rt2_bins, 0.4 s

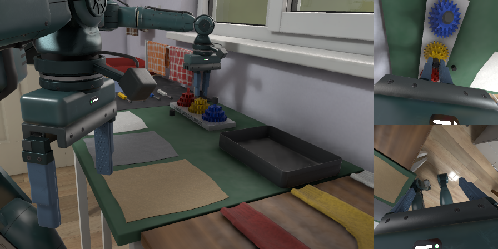R 334 -113 130, 0 0 -100, 0 -100 0, 110. L 335 621 85, 0 0 -100, -77 -64 0, 17. Base. Camera 530 -422 327, -21 92 -32, 97 23 3

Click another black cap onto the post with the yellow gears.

0 128 128 128 128 128 128 0 128 128 128 128 128 128 176 128 128 128
